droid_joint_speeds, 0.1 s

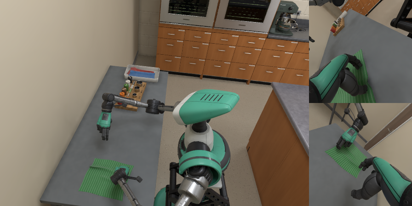R joints 73 25 -38 77 85 -96 -51, 563 -93 163, 4 1 -100, -1 100 1, 70, tips 15 4 124, 24 89 126, 6 89 125, -10 40 66, -22 39 60. L joints 67 60 -71 114 98 -58 -48, 421 115 14, 5 -2 -100, 1 100 -2, 57, tips 10 -11 124, 22 -85 125, 6 -82 125, -10 -41 65, -21 -39 59. Torso joints 229. Base. Camera 265 858 1190, 2 -78 -62, -99 -8 7

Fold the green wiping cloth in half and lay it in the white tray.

[0.00, 0.00, 0.00, 0.00, 0.00, 0.00, 0.00, 0.27, 0.000, 0.000, 0.000, 0.000, 0.000, 0.000, 0.000, 0.000, 0.000, 0.000, 0.000, 0.000, 0.000, 0.000, 0.000, -0.02, 0.05, 0.00, 0.06, -0.01, 0.02, 0.02, 0.40, 0.000, 0.000, 0.000, 0.000, 0.000, 0.000, 0.000, 0.000, 0.000, 0.000, 0.000, 0.000, 0.000, 0.000, 0.000, 0.000, 0.000, 0.000, 0.00]
